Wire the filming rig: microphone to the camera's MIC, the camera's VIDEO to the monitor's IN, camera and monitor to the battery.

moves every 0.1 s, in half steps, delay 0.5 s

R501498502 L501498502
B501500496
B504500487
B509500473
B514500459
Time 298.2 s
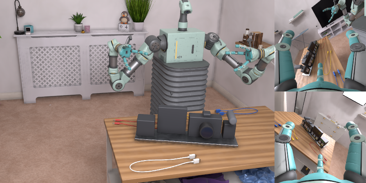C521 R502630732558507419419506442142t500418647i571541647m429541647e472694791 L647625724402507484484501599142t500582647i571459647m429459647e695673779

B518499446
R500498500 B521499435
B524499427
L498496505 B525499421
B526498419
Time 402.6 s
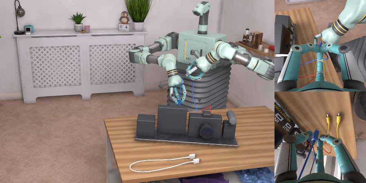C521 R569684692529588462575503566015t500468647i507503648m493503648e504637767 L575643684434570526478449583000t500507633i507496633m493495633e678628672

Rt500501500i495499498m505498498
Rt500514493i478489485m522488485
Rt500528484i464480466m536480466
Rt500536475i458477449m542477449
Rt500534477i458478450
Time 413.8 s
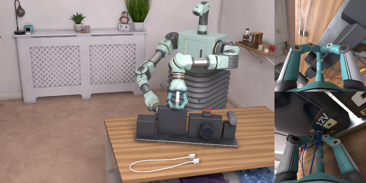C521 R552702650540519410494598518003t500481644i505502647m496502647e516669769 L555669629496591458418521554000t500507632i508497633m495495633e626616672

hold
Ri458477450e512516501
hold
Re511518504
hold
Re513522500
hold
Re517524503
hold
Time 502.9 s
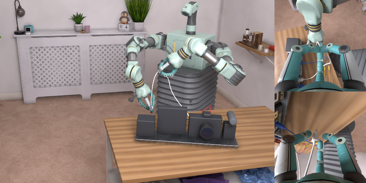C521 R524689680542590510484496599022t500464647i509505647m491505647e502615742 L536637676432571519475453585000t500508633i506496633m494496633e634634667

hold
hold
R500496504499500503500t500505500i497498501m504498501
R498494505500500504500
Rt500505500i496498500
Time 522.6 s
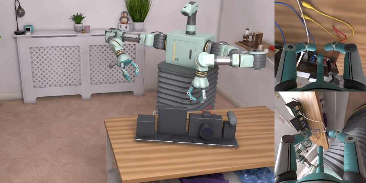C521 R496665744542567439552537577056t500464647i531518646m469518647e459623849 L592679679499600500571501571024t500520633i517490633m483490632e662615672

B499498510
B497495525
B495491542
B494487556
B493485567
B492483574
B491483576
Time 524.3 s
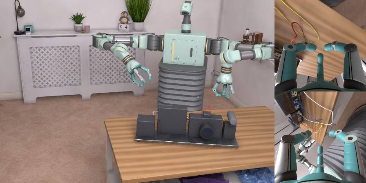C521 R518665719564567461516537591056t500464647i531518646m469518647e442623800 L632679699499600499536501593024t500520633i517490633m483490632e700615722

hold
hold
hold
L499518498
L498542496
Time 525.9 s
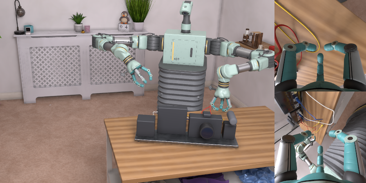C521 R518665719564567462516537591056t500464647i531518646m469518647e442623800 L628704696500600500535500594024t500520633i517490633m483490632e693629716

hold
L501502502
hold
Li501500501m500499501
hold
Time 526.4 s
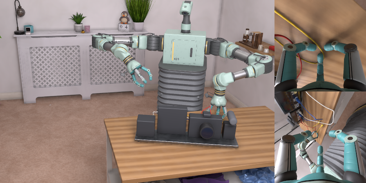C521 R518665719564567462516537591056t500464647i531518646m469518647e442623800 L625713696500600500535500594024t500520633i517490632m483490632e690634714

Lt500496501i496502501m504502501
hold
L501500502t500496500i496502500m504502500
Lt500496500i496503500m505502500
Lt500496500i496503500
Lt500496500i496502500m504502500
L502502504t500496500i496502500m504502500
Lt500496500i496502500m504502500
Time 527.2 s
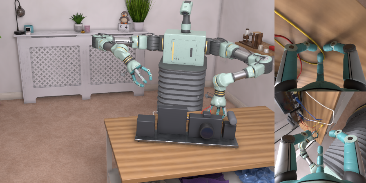C521 R518665719564567462516537591056t500464647i531518646m469518647e442623800 L625713696500600500535500594016t500516633i514492633m486492633e690634714

Lt500496500i496502500m504502500
Lt500496500i496503500m504503500
L503502501t500495500i496503500m504503500
L503502501t500498499i497502498m503502498
Lt500493495i491505493m509505493
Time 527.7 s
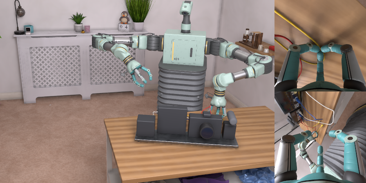C521 R518665719564567462516537591056t500464647i531518646m469518647e442623800 L625713695500600500535500594004t500510632i508495632m491495632e690634714

L504502503t500489492i487508488m514508488
Lt500488491i485509487m515509487
hold
hold
L504496503t500487490i483510485m517509485
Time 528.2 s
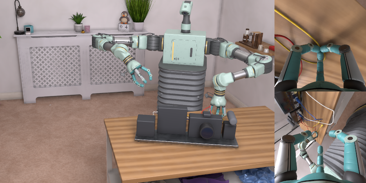C521 R518665719564567462516537591056t500464647i531518646m469518647e442623800 L625712695500600500535500594002t500509634i507496634m492495634e690633714

L504492504t500483487i479513479m521512480
L508486507t500483486i478513478m521512479
L512480510
L518470518
L525460523498498501500
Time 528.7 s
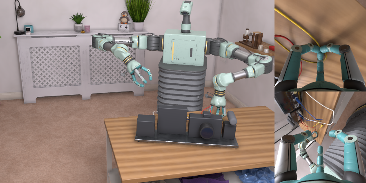C521 R518665719564567462516537591056t500464647i531518646m469518647e442623800 L625713696500600500535500594000t500508633i507496633m493496633e690633714

L534446532
L541432538499494503500
L538414541498492505500
L532400542497490508500m521512479
L520384539497488513500
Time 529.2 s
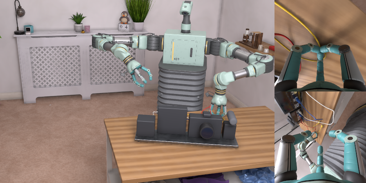C521 R518665719564567462516537591056t500464647i531518646m469518647e442623800 L627710697500600500535500594000t500508633i506496633m493496633e693631716

L506372535496484515500
L493364530495480518500
L479358526495478521500
L465358520495478521500
L455360513495478522500
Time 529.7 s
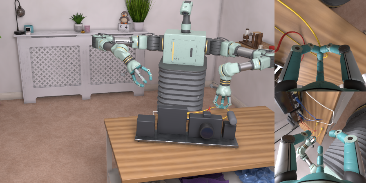C521 R518665719564567462516537591056t500464647i531518646m469518647e442623800 L633695704497600498531503595000t500508633i506496633m493496633e703624725

L444364508496476524500
L435366503497476526500
L431366501497476526500
L429368501497476526500
L434378501496478524500
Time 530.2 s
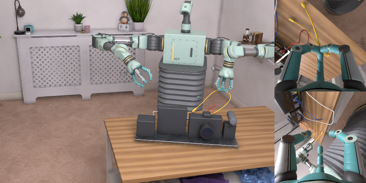C521 R518665719564567462516537591056t500464647i531518646m469518647e442623800 L630669709485599493517509598000t500508633i506496633m493496633e707615730

L441390502497480521500e463448483
L453410501497484517500
L464430500498486514500
L479456502
L489476501
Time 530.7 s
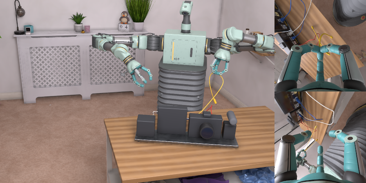C521 R518665719564567462516537591056t500464647i531518646m469518647e442623800 L617643709470595488499513599000t500508633i506496633m493496633e701605726

hold
hold
hold
hold
hold
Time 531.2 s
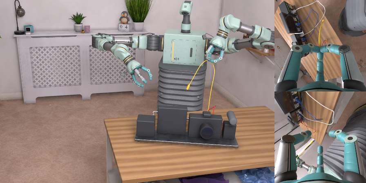C521 R518665719564567462516537591056t500464647i531518646m469518647e442623800 L609628709462591483488513598000t500508633i506496633m493496633e696598724

hold
hold
hold
hold
hold
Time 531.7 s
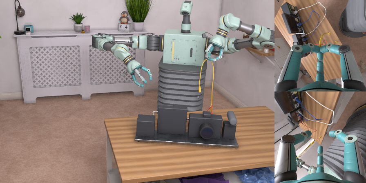C521 R518665719564567462516537591056t500464647i531518646m469518647e442623800 L608627709462591483488514598000t500508633i506496633m493496633e696598724

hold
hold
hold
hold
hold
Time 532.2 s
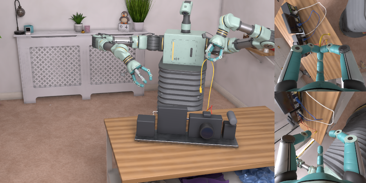C521 R518665719564567462516537591056t500464647i531518646m469518647e442623800 L608627709462591483488514598000t500508633i506496633m493496633e696598724

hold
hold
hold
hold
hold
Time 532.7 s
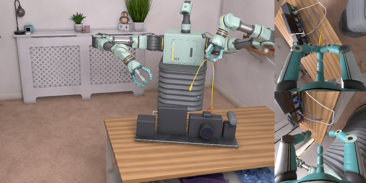C521 R518665719564567462516537591056t500464647i531518646m469518647e442623800 L608627709462591483488514598000t500508633i506496633m493496633e696598724

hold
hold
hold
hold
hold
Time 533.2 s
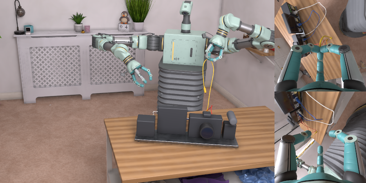C521 R518665719564567462516537591056t500464647i531518646m469518647e442623800 L608627709462591483488514598000t500508633i506496633m493496633e696598724

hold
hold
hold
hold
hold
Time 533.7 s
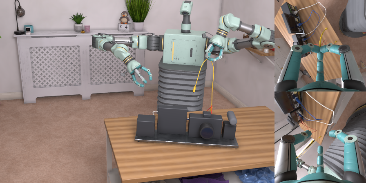C521 R518665719564567462516537591056t500464647i531518646m469518647e442623800 L608627709462591483488514598000t500508633i506496633m493496633e696598724

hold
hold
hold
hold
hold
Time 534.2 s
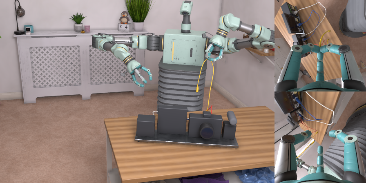C521 R518665719564567462516537591056t500464647i531518646m469518647e442623800 L608627709462591483488514598000t500508633i506496633m493496633e696598724

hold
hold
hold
L498496501
R504498500 L494494501501498502500
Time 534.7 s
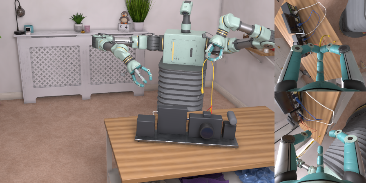C521 R518665719564567462516537591056t500464647i531518646m469518647e442623800 L608627709462591483488514598000t500508633i506496633m493496633e696598724

R507498496 L484488499504494504500
R511498495501500502500 L473482495508490507500
R515498490 L458472492512484512500
R520498486502500504500 L444464490514480515500
R526500480502500504500 L427454487519474520500
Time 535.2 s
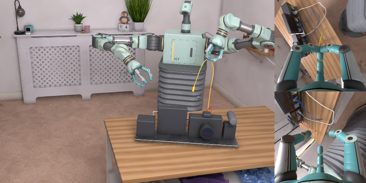C521 R518665719564567462516537591056t500464647i531518646m469518647e442623800 L608627709462591483488514598000t500508633i506496633m493496633e696598724

R530500479503500505500 L414446484523470524500
R537500475503500505500 L399438481529464528500
R539500472503500505500 L387430478531460531500
R542500468503500505500 L377426476534456532500
R542500468504500507500 L375424477534454532500
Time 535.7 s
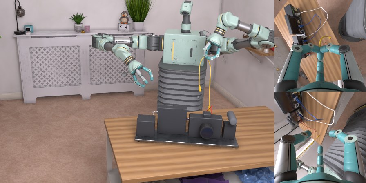C521 R521665717563568462516537592056t500464647i531518646m469518647e442622795 L601623707458589485478506597000t500508633i506496633m493496633e690596720

R540498469 L382428478533458531500
R538498472503500505500 L393434482530460530500
R533498477503500505500 L407442483524466526500
R529498481 L422450487520470523500
R523498484 L438460488516478519500
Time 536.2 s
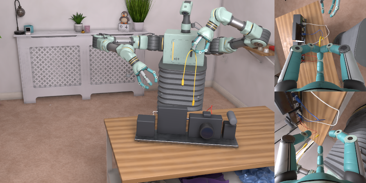C521 R527666711561571464514535593056t500464647i531518646m469518647e445620784 L580611703445583490456481588000t500508633i506496633m493496633e673593712

R519498488501502502500 L452468493512482514500
R514498493 L469478495509488509500
R510498497 L481484498505492506500
hold
hold
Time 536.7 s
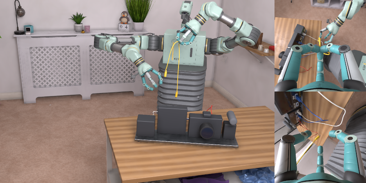C521 R534666706558574465513534593056t500464647i531518646m469518647e449618774 L559599699434574490442457569000t500508633i506496633m493496633e659590708

hold
R503498501
hold
hold
hold
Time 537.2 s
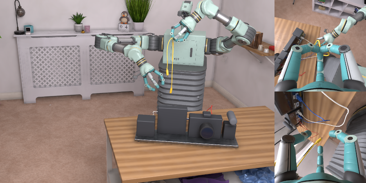C521 R535667704557574465513533593056t500464647i531518646m469518647e450617772 L553595698430571489440450562000t500508633i506496633m493496633e655589707

hold
R504496503 L504498503
hold
hold
L504498503
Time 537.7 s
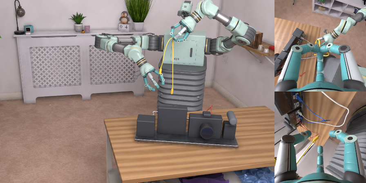C521 R536667704557574465513533593056t500464647i531518646m469518647e450617772 L553595698430571489440450562000t500508633i506496633m493496633e655589707

hold
hold
hold
hold
hold
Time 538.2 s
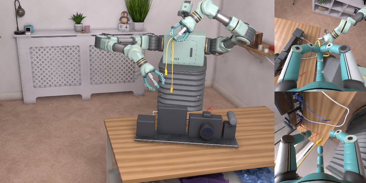C521 R536667704557574465513533593056t500464647i531518646m469518647e450617772 L554595698430571489440450562000t500508633i506496633m493496633e655589707

hold
hold
hold
hold
hold
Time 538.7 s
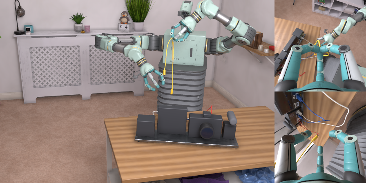C521 R536666704557574465513533593056t500464647i531518646m469518647e450617772 L554596698430571489440450562000t500508633i506496633m493496633e655589707

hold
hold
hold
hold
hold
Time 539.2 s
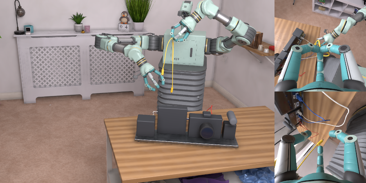C521 R536666704557574465513533593056t500464647i531518646m469518647e450617772 L554596698430571489440450562000t500508633i506496633m493496633e655589707

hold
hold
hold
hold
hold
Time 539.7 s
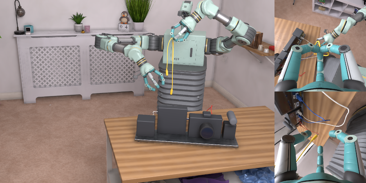C521 R536666704557574465513533593056t500464647i531518646m469518647e450617772 L554596698430571489440450562000t500508633i506496633m493496633e655589707

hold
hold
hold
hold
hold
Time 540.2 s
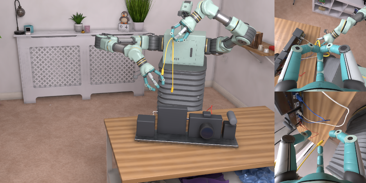C521 R536666704557574465513533593056t500464647i531518646m469518647e450617772 L554596698430571489440450562000t500508633i506496633m493496633e655589707

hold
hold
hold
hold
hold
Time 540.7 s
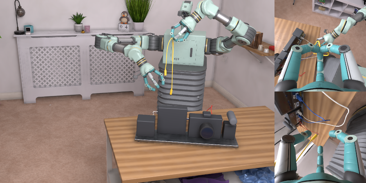C521 R536666704557574465513533593056t500464647i531518646m469518647e450617772 L554596698430571489440450562000t500508633i506496633m493496633e655589707

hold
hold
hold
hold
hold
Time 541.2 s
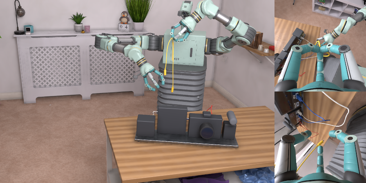C521 R536666704557574465513533593056t500464647i531518646m469518647e450617772 L554596698430571489440450562000t500508633i506496633m493496633e655589707

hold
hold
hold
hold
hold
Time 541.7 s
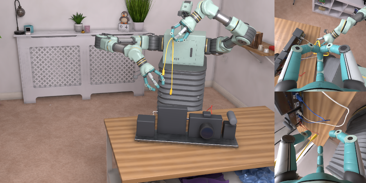C521 R536666704557574465513533593056t500464647i531518646m469518647e450617772 L554596698430571489440450562000t500508633i506496633m493496633e655589707

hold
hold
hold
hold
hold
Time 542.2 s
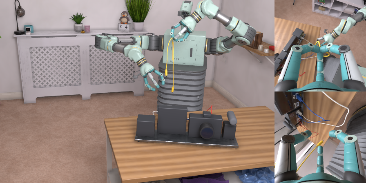C521 R536666704557574465513533593056t500464647i531518646m469518647e450617772 L554596698430571489440450562000t500508633i506496633m493496633e655589707

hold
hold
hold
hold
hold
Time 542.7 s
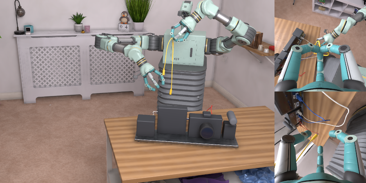C521 R536666704557574465513533593056t500464647i531518646m469518647e450617772 L554596698430571489440450562000t500508633i506496633m493496633e655589707

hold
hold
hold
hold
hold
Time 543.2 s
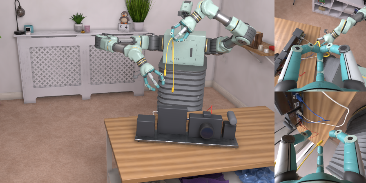C521 R536666704557574465513533593056t500464647i531518646m469518647e450617772 L554596698430571489440450562000t500508633i506496633m493496633e655589707

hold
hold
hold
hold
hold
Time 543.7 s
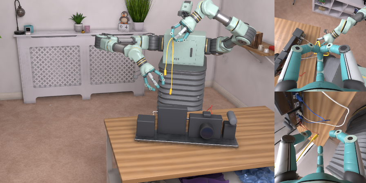C521 R536666704557574465513533593056t500464647i531518646m469518647e450617772 L554596698430571489440450562000t500508633i506496633m493496633e655589707

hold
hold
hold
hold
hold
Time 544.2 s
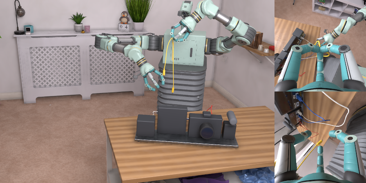C521 R536666704557574465513533593056t500464647i531518646m469518647e450617772 L554596698430571489440450562000t500508633i506496633m493496633e655589707

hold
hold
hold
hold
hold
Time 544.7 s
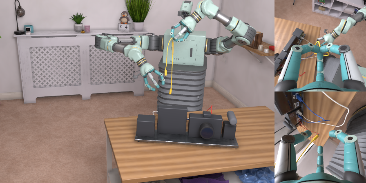C521 R536666704557574465513533593056t500464647i531518646m469518647e450617772 L554596698430571489440450562000t500508633i506496633m493496633e655589707

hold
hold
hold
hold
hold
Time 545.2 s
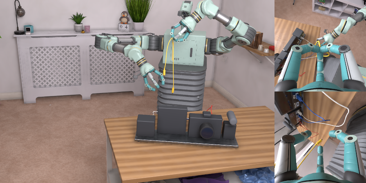C521 R536666704557574465513533593056t500464647i531518646m469518647e450617772 L554596698430571489440450562000t500508633i506496633m493496633e655589707

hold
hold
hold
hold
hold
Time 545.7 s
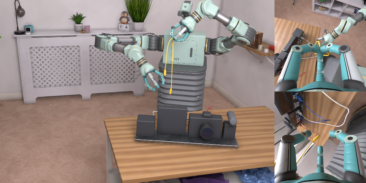C521 R536666704557574465513533593056t500464647i531518646m469518647e450617772 L554596698430571489440450562000t500508633i506496633m493496633e655589707

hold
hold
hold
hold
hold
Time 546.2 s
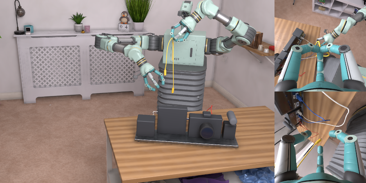C521 R536666704557574465513533593056t500464647i531518646m469518647e450617772 L554596698430571489440450562000t500508633i506496633m493496633e655589707

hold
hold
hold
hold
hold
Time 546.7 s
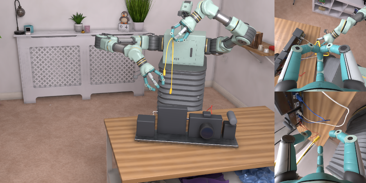C521 R536666704557574465513533593056t500464647i531518646m469518647e450617772 L554596698430571489440450562000t500508633i506496633m493496633e655589707

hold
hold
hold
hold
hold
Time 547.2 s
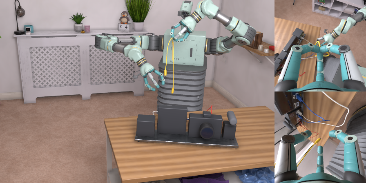C521 R536666704557574465513533593056t500464647i531518646m469518647e450617772 L554596698430571489440450562000t500508633i506496633m493496633e655589707

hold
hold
R517500503506498504500t500505500i496498500m504497500e512486479
R532500502512496505500e523480460
R555502502521492507500t500505500i496498500m504497500e541468433
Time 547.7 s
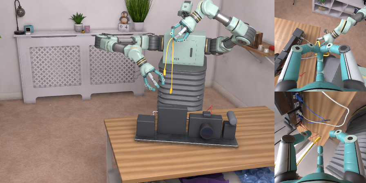C521 R536666704557574465513533593056t500464647i531518646m469518647e450617772 L554596698430571489440450562000t500508633i506496633m493496633e655589707

R571504503527490509500t500505500i496497500m504498500
R580506500531488509500t500505500i496497500m504498500
R582510499531488509500t500503499i496498499m504498499
R574512492527490509500t500512496i485491494m515491494
R564516489521492507500t500504499i495498499m505497499
